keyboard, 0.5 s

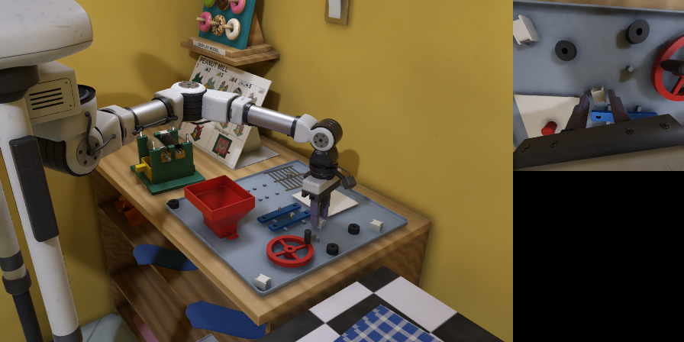R 164 660 1039, -1 100 0, -61 -1 -79, 35. Base. Camera 693, 0 46 89, 100 -1 0

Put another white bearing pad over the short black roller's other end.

> f2 x35
